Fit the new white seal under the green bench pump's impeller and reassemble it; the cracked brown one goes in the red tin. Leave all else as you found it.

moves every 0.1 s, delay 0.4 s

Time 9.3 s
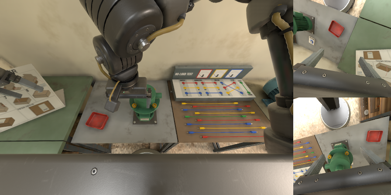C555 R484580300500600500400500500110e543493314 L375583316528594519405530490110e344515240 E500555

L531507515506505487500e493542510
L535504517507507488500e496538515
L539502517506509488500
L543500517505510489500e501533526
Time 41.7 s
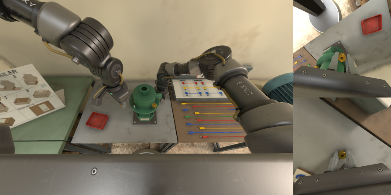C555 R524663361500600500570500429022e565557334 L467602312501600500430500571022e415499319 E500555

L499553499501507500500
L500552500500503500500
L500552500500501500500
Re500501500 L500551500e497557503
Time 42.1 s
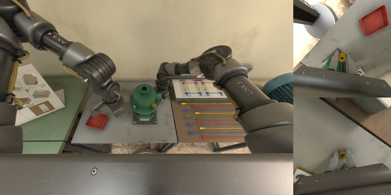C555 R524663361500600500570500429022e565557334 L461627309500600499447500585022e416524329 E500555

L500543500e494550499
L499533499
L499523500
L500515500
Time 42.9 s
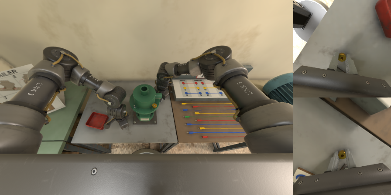C555 R524663361501600500570500429022e565557334 L461662309500600500451500587022e416558332 E500555

hold
R500501500500500500514 L500502500500500500514
hold
hold
R500500501
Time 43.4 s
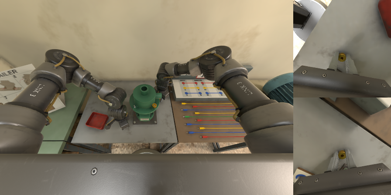C555 R524663361500600500570500429022e565557334 L461664309500600500451500587022e416559332 E500555

R500498500 L501498500
R500491500 L501491499
R500482500e503485501 L500483500
R500469500e505474501 L500471500
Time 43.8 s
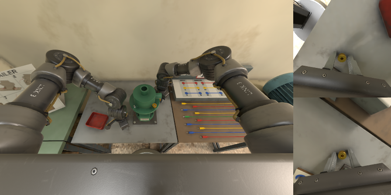C555 R524664361500600500570500429036e565557334 L461664309500600500451500587036e416560331 E500555

R500458499e508467501 L500460499
R500449500e509462499 L500451500
R501446499500501500500e510461497 L500449500
R500445499500507500500e508464496 L501448499500504500500
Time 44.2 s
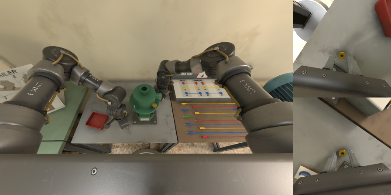C555 R524658361500600500570500429036e566554334 L461659309500600500451500587036e416557332 E500555

R500446500499514500500e507467495 L500447500500509500500
R500447499499521500500e508467493 L500448502499516500500
R499447497500526500500 L501449504499521500500
R499449489500531500500e507467490 L502450507500525500500
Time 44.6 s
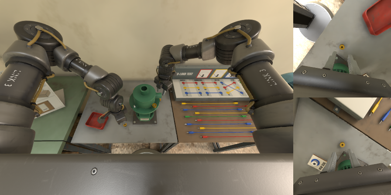C555 R524636361500600501569500427036e570538333 L461638309500600500452500588036e415539332 E500555

R499453479499534500500e508464488 L503451513500528500500
R498465465499534500500e509466487 L505460526500530500500
R497477455500534500500e510476489 L507471539500530500500
R497490449499532500500e512488493 L509484547500528501500e506493498
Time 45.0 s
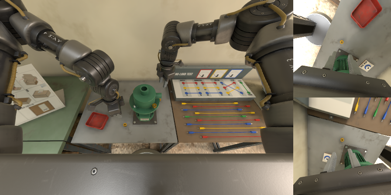C555 R524610359500600501535501406036e574520329 L462612311500600500481500598036e410513324 E500555

R497497448499529500500 L510494551500526501500e513499503
R496501446499529500500 L512499553500525500500e519502506
R491502447499529500500 L516501549501525500500
R476503460499530501500 L527504534501525500500
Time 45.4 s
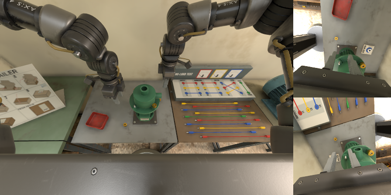C555 R523599344500600501491501400036e578511326 L464600323500600500520500598036e407505320 E500555

R464508477499529501500 L537509517501524500500
R470518490499520500500 L530518507501517500500
R483524498499510500500 L516524502501508500500
R492518501 L506518500
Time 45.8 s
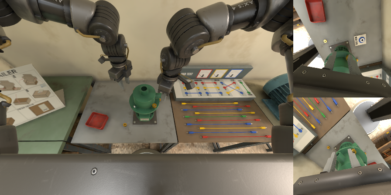C555 R520599322500600501450501413036e578509324 L470599344500600499554501584036e415505322 E500555

hold
R500500499
hold
L500500499
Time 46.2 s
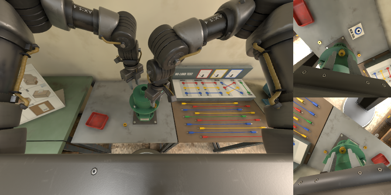C555 R509606318500600500430500429036e566514328 L481606347500600500571501571036e428510326 E500555

hold
R501503500500500500494 L499503501500500500494
R502507498 L498507501
R503510497 L497511502
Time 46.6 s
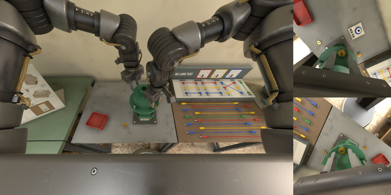C555 R509607319500600500430500429036e565516329 L481607347500600500570500571036e428511327 E500555

R503511497e499505502 L497512503
R504512498 L497512503
R503511498 L497511502
R502508496 L499508503
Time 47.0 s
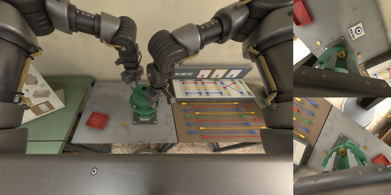C555 R510609318500600500430500429030e565517329 L480609347500600500570500571030e428512327 E500555

R499504494 L502504506
R493501498 L507501502
R487500507 L512500492e510497499
R488500513 L513499486
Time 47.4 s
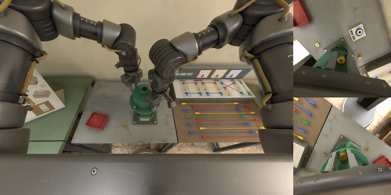C555 R511614317500600500430500429030e565520330 L479614348500600500570500571030e428516328 E500555

R498499513500500501500 L504499486
R509499506 L492499494500500499500
R515499495 L485499505
R513500488 L487500512
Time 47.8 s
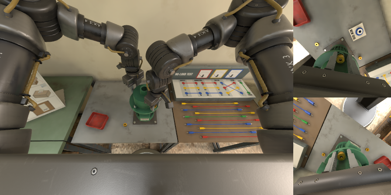C555 R509615318501600500430501429031e563521330 L482615347499600500571501571031e430516329 E500555

R504500488 L498500512
R492500494 L509500506
R485500506 L515500495
R488500513 L512500487
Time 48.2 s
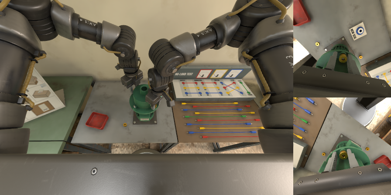C555 R511614318499600500429499429031e566521330 L479614347501600501571499571031e428516328 E500555

R498500513 L503500487
R509500505e511497499 L493500494
R515499494 L486500505
R513499488 L488500512
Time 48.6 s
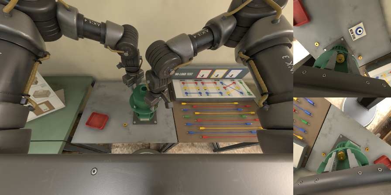C555 R509614319501600500429501429031e563521331 L482615347499600500571501571031e430516329 E500555

R503500488 L498500513
R492500495 L509500506
R486500506 L515500494
R489500512 L512500487e508496499
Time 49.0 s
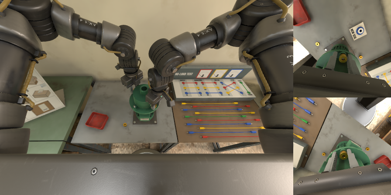C555 R511614318500600500430499429031e565521330 L479614347501600501571499571031e427516328 E500555

R499500512 L503500487
R509500506 L492499494
R515499495 L485499505
R513499489 L487500512
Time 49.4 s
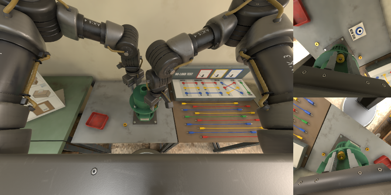C555 R509614318501600500429501429031e563521330 L482614347499600500571501571031e430517329 E500555

R503500488 L498500513
R492500494 L509500506
R486500505 L515500494
R489500513 L512500487
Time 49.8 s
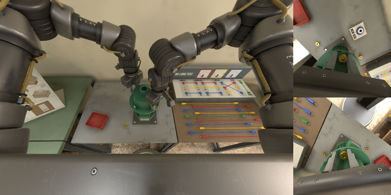C555 R511614318499600500430499429031e566521330 L479614347501600501571499571031e428515328 E500555

R498500513 L503500487
R509500506 L493500494
R515499494 L486500505
R513499488e506495498 L487500512
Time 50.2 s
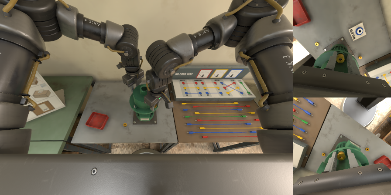C555 R509614318501600500429501429031e563521330 L482614347499600500571501571031e430516328 E500555

R503500488 L498500512
R491500495 L509499506
R485500506 L515500495
R489500512 L512500487
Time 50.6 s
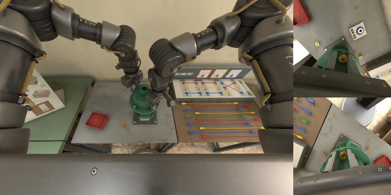C555 R512614318500600500429500429030e566521330 L478614347500600500571499571030e427516328 E500555

R499500512 L503500487
R509500505 L492499494
R515499494 L485499505e488496498
R513499489 L487500512
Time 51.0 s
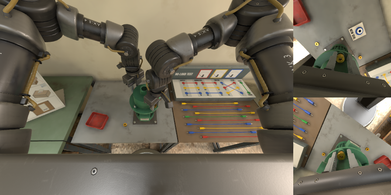C555 R509614319501600500429501429031e563520330 L482614347499600500571501571031e430516329 E500555

R503500488 L498500513
R492500495 L509500506
R485500506 L515500494
R489500513 L512500487
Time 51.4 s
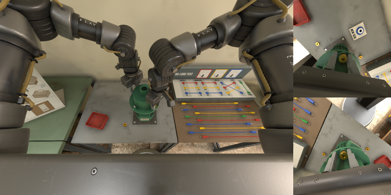C555 R511614318499600500430499429031e566521330 L479614347501600501571499571031e427516328 E500555

R499500512 L503500487
R509500505 L493500494
R515499494 L486500505
R513499488 L487500512
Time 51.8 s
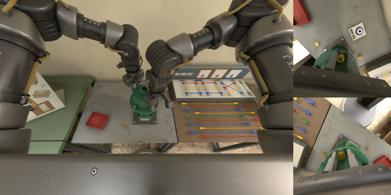C555 R509614319501600500429501429031e563521330 L482614347499600500571501571031e430516328 E500555

R503500488e496495499 L497500513
R491500495 L509500506
R485500506 L515500494
R489500512 L512500487
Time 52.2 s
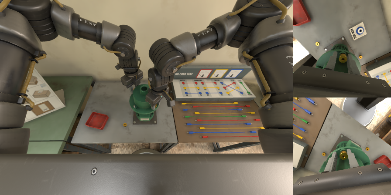C555 R511614318499600500430499429031e566521330 L479614347501600501571499571031e427516328 E500555

R499500512 L503500487
R509500505 L492500494
R515500494 L485499506
R513500489 L488499512
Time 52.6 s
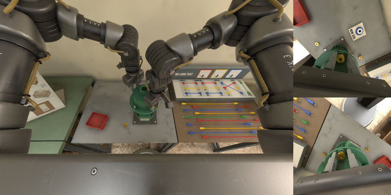C555 R509614319501600500429501429031e563520330 L482614347499600500571501571031e430517329 E500555

R503500488 L498500513
R492500494 L509500506e512498500
R485500506 L515500494
R488500513 L512499487
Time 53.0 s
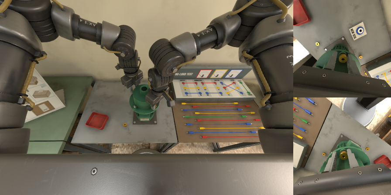C555 R512614318500600500429500429030e566521330 L479614347500600500571499571030e427517328 E500555

R499500512 L503499487
R509500505 L492500495
R515499494 L486500505
R513499489 L488500512
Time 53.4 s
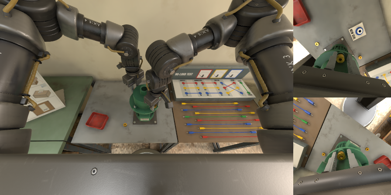C555 R508614319501600500429501429031e563521330 L482614347499600500571501571031e430516329 E500555

R503500488 L497500512
R492500495 L509500506
R485500506e486497499 L515500494
R489499512 L512500487
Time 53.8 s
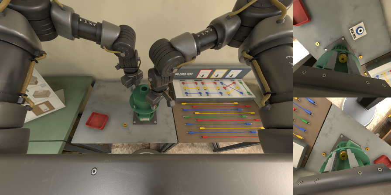C555 R511614318499600500430499429031e566521330 L479614347501600501571499571031e427516328 E500555

R498499512 L503500487
R509500505 L492500495
R515500494 L485500506
R513500491 L487500509
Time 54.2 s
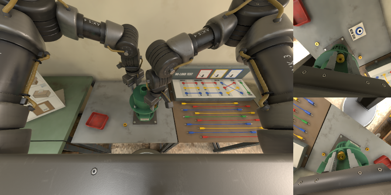C555 R508614319501600500429501429031e563520330 L482614347499600500571501571031e430516329 E500555

R504500495 L497500505
R498500499 L504500501
hold
R499500500
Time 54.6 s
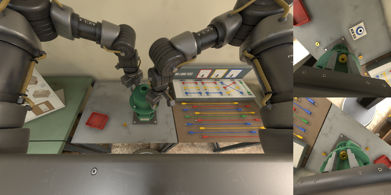C555 R511614318499600500430499429031e566520330 L479614347501600501571499571031e427516328 E500555

hold
L500500500
R500500497 L500500503
R500500493 L501500507
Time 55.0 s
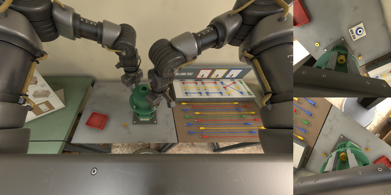C555 R511614318500600500429500429030e565520330 L480614347500600500570500571030e427516328 E500555

R495500496 L505500504
R489500506 L512500494e510498500
R489500513 L512499488e507496499
R498500513 L503499488e497497499
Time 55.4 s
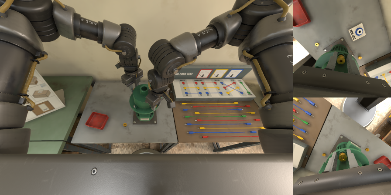C555 R511614317500600500429500429030e565520330 L480614348500600500571500571030e428516328 E500555

R509500505 L492499495e490498499
R515500494 L485500505
R512500489 L488500512
R503500488 L498500512
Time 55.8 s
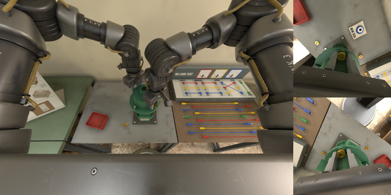C555 R508614320500600500429500429030e562520330 L482614345500600500571500571030e430516328 E500555

R492500495 L509500505
R485500506 L515500494
R489500512 L512500487
R499499512 L503500487
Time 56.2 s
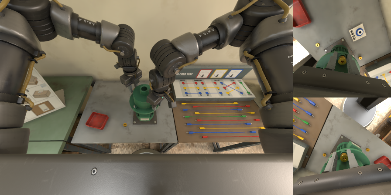C555 R512614317500600500429500429030e566521330 L478614348500600500570500571030e427516328 E500555

R509499506 L492500494
R515500495 L485500506
R513500488e506496498 L487500512
R503500488 L498500512
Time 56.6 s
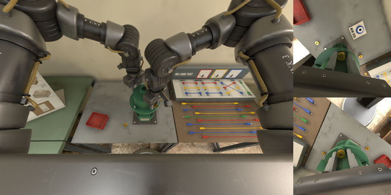C555 R508614320500600500429500429030e562521330 L482614345500600500571500571030e430516329 E500555

R491500495 L509500506
R485500506 L515500495
R489500512 L512500487
R499500512 L503500487
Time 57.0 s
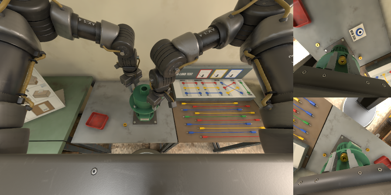C555 R512614317500600500429500429030e566520330 L478614348500600500571500571030e426516328 E500555

R509500506 L492500494e491496498
R515500494 L485500505
R513500488 L488500512
R504500488 L497500512
